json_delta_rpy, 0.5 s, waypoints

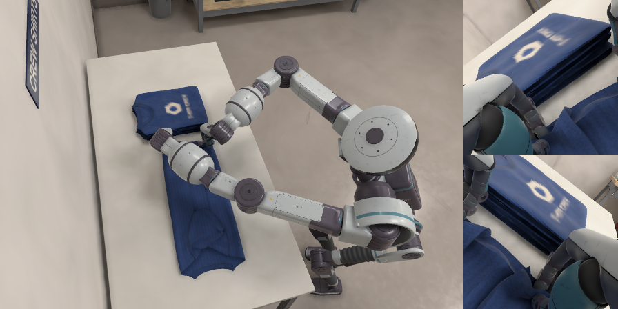R 773 -286 23, -1 0 -100, 45 -89 0, 1, tips 23 53 148, 29 73 152, 6 76 151. L 958 -234 22, 0 -1 -100, -28 96 -1, 2, tips 23 -53 148, 30 -73 151, 6 -77 151. Base. Camera 644 806 1509, 0 -57 -82, -99 -9 6

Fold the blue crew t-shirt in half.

{"right": {"position": {"x": -3.5, "y": 6.7, "z": -0.5}, "rotation": {"roll": 0.1, "pitch": 0.1, "yaw": 0.0}, "grip": 0.00, "thumb": {"thumb_x": 0.1, "thumb_y": 5.2, "thumb_z": -0.4}, "index": {"index_x": 0.1, "index_y": -7.6, "index_z": -1.3}, "middle": {"middle_x": 0.0, "middle_y": -4.0, "middle_z": 0.0}}, "left": {"position": {"x": -2.4, "y": 6.8, "z": -0.6}, "grip": 0.00, "thumb": {"thumb_x": 1.3, "thumb_y": -11.4, "thumb_z": -2.3}, "index": {"index_x": 0.0, "index_y": 11.0, "index_z": -3.0}, "middle": {"middle_x": 0.4, "middle_y": 7.0, "middle_z": -0.4}}, "base": {"forward": 0.0, "left": -0.2, "turn_left": 0.0}}
